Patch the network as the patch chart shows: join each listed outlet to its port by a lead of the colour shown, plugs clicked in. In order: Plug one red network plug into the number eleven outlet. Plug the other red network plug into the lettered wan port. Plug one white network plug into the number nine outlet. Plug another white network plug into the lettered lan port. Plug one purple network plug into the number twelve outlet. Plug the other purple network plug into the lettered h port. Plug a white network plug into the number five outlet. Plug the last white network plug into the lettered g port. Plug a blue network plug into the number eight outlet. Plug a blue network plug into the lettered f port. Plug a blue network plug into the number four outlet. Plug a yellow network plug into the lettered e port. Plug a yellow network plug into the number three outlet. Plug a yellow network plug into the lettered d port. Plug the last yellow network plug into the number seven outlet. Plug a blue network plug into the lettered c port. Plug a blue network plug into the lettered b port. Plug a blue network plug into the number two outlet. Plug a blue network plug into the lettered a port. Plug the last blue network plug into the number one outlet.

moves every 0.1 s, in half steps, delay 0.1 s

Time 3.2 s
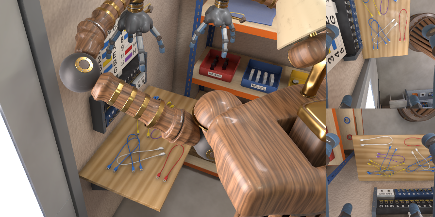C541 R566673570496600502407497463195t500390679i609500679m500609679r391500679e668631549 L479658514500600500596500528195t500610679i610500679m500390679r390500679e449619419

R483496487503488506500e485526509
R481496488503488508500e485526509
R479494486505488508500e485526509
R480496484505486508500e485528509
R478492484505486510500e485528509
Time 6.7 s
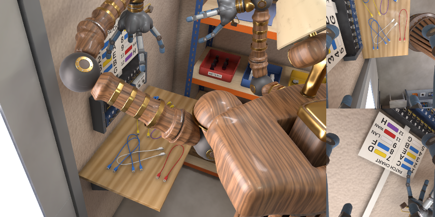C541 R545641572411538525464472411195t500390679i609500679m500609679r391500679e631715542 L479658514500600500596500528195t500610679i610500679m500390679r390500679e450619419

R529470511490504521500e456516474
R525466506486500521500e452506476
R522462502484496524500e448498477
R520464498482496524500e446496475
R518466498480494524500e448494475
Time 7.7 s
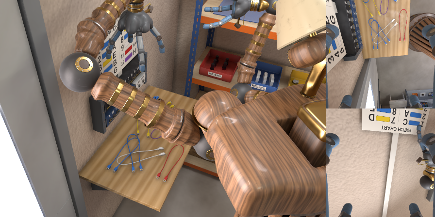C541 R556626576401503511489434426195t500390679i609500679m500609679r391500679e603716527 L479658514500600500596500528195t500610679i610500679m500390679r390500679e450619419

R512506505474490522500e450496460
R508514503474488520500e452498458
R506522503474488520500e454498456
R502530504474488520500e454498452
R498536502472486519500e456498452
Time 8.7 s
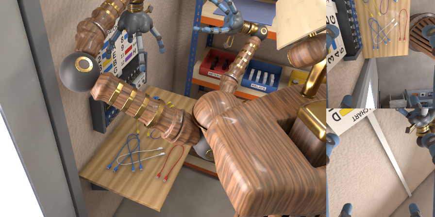C541 R556641577406465495535410473195t500390679i609500679m500609679r391500679e577715501 L479658514500600500596500528195t500610679i610500679m500390679r390500679e450619419

R489548489477494516500e461480445
R503526494487506513500e457460450
R520498500497520510500e461440463
R535476507505528506500e466430477
R547464512508532501500e473426490
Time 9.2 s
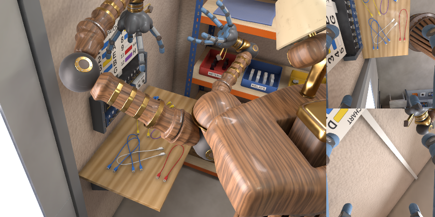C541 R555650577413451503549414487195t500390679i609500679m500609679r391500679e565706486 L479658514500600500596500528195t500610679i610500679m500390679r390500679e450619419

R555458513512536499500e480426496
R559458513512536497500e484424497
R561460511510536495500e488422499
R563466510506534495500e490426497
R561472509503532494500e496424500
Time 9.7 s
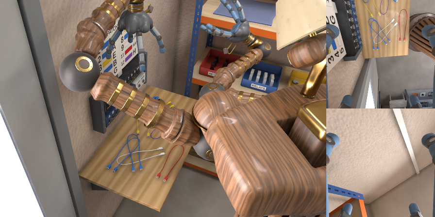C541 R568641581417450524541416466195t500390679i609500679m500609679r391500679e560684484 L480658514500600500596500528195t500610679i610500679m500390679r390500679e450619419

R557480509499530490500e496422496 Le498502502
R551492510493526489500e497422492
R537504511487520487500e499428490
R519512512481512486500e501446492
R503518510475504484500e501454490
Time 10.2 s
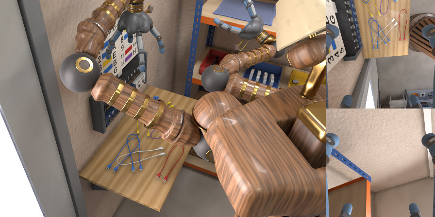C541 R583638585423459549521411459195t500390679i609500679m500609679r391500679e559663483 L479658514500600500596500528195t500610679i610500679m500390679r390500679e450619419

R493524509473500484500e503464492
R487524507471498485500e503472492
R482526506470496483500e499476488
R482528502470496483500e501486492
R486530499468496483500e499484490
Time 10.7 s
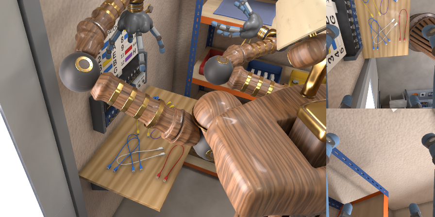C541 R581644588419482557508402480195t500390679i609500679m500609679r391500679e559652480 L479658514500600500596500528195t500610679i610500679m500390679r390500679e450619419

R488530499468496483500e501484494
R492530497470498483500e501488494
R497532494472500482500e499490492
R505534492472500482500e502488498
R511536489472502480500e502488496
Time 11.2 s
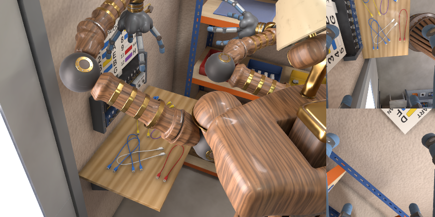C541 R576655588417512555492401509195t500390679i609500679m500609679r391500679e560648478 L479658514500600500596500528195t500610679i610500679m500390679r390500679e450619419

R519540488474504480500e502492498
R527542488476504480500e502492502
R533546487476504478500e505492506
R539550487474506478500e505494508
R547552484476506480500e505496512
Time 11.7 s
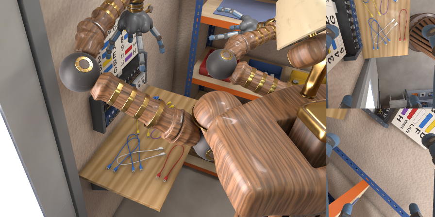C541 R581667585423540551475409534195t500390679i609500679m500609679r391500679e560644478 L479658514500600500596500528195t500610679i610500679m500390679r390500679e450619419

R550554479476506480500e505496512
R554556477476506478500e505496512
R558556473476506478500e505498512
R560556471476506480500e505498514
R561556466478504480500e505500516
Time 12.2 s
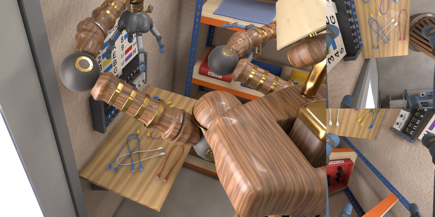C541 R596685579438567541460428557195t500390679i609500679m500609679r391500679e562642481 L479658514500600500596500528195t500610679i610500679m500390679r390500679e450619419

R561554462478504480500e505504516
R561550460476504482500e505502516
R559546459476502482500e508500517
R556542457476502484500e505500516
R554540455478502484500e505506516
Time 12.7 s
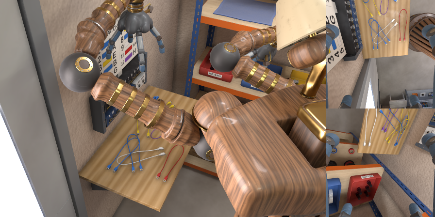C541 R612701569452584527452449571195t500390679i609500679m500609679r391500679e564642486 L479658514500600500596500528195t500610679i610500679m500390679r390500679e450619419

R552536453478500484500e505504514
R550530451479500486500e505502514
R546526452479500488500e505502514
R544524454479500488500e505500512
R542522454481498490500e505502512
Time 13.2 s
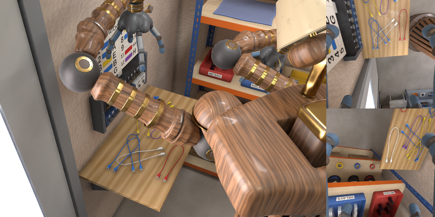C541 R626711555464593510447471580195t500390679i609500679m500609679r391500679e566641490 L479658514500600500596500528195t500610679i610500679m500390679r390500679e450619419

R540518454481498490500e505504512
R538514456481498490500e505504512
R534512459483498491500e505504512
R531510459483498493500e503504510
R529508459483498493500e505502510
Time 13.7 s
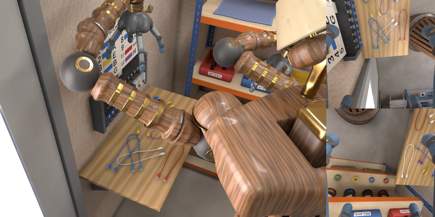C541 R637716542473596493444490582195t500390679i609500679m500609679r391500679e568641493 L479658514500600500596500528195t500610679i610500679m500390679r390500679e450619419

R529506463485498493500e503502508
R527504465487498493500e503502506
R525504466488498495500e503504508
R521502468488500495500e503504506
R520502472488500495500
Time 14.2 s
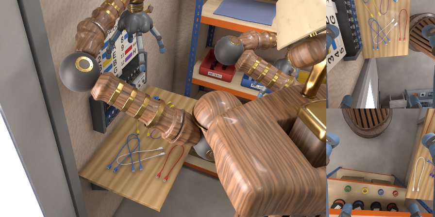C541 R643718533478596481443504582195t500390679i609500679m500609679r391500679e569640496 L479658514500600500596500528195t500610679i610500679m500390679r390500679e450619419

R518500474490498497500
R518500476492498497500
R516500478492498497500e502500504
R514500481492498499500
R511498483494500499500
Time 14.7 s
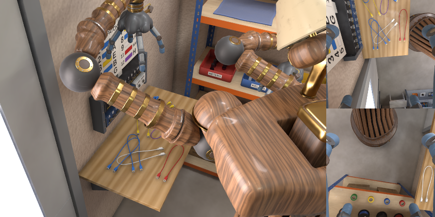C541 R648718525482594470442514580195t500390679i609500679m500609679r391500679e570641497 L479658514500600500596500528195t500610679i610500679m500390679r390500679e450619419

R509498487496500498500
R509498489496498498500
R507500491
R506500495498500500500
hold
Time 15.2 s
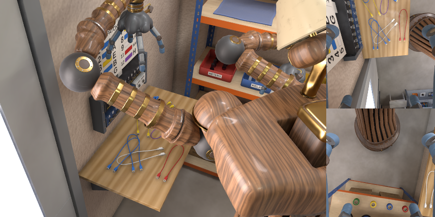C541 R650718522484593466442518579195t500390679i609500679m500609679r391500679e570641498 L479658514500600500596500528195t500610679i610500679m500390679r390500679e450619419

R504500498
hold
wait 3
R504498498
R506498497
hold
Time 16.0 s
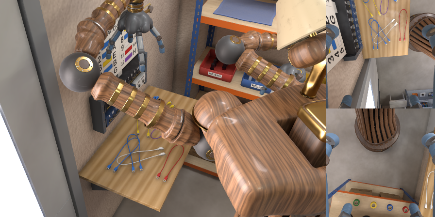C541 R650718521484592466442519579195t500390679i609500679m500609679r391500679e571641498 L479658514500600500596500528195t500610679i610500679m500390679r390500679e450619419

hold
hold
R498494496502496502500
R492486495502490502500
R483476491504484502500
